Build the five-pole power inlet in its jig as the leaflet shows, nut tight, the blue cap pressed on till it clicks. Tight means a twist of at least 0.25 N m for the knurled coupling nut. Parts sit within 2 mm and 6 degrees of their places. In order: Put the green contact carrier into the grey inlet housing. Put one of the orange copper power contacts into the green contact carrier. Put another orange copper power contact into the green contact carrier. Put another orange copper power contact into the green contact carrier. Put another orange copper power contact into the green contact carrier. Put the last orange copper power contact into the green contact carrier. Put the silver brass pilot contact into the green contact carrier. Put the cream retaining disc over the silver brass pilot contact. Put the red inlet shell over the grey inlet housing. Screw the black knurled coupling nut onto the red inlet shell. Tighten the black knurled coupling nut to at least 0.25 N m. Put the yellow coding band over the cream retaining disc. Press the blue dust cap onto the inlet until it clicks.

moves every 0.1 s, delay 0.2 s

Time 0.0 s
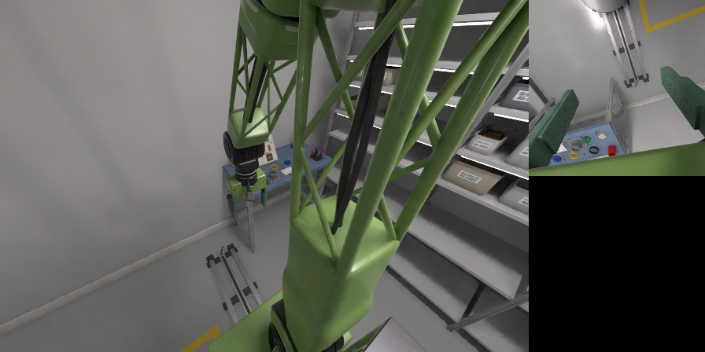C538 R485621353500600500412500453104e518468288

hold
B503500496
B510500484
B521500469
B531501454
B538502443
B543503435
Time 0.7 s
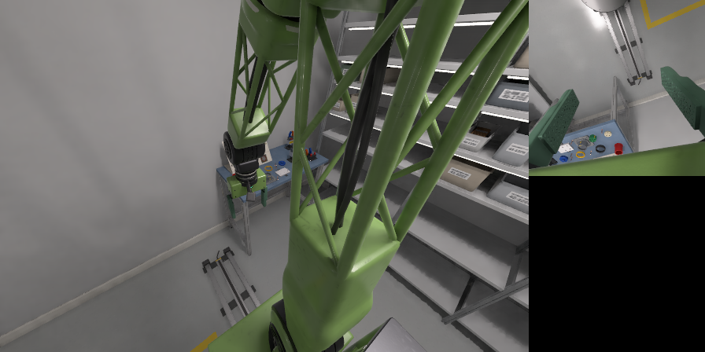C538 R485620353500600500411500453104e518468288

B546506431
B546509430
B544511433
B538511440
B531511450
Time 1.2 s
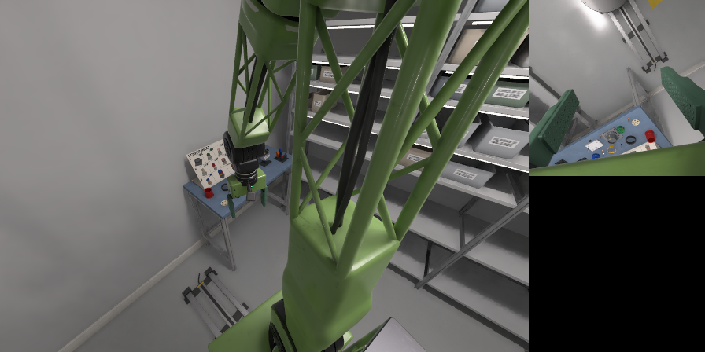C538 R485621353500600500412500453104e518468288

B522509463
B513506478
hold
hold
hold
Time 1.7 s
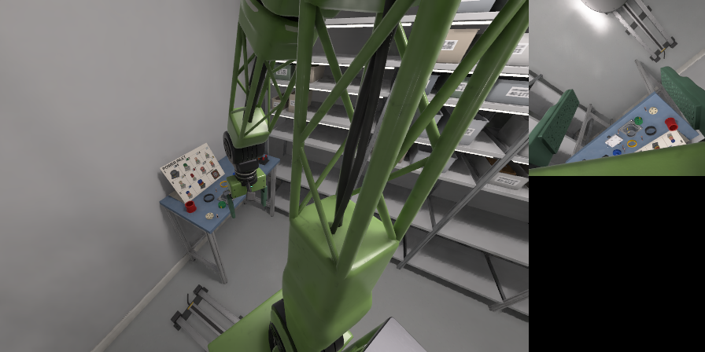C538 R485620353500600500412500453104e518468288

hold
hold
hold
hold
hold
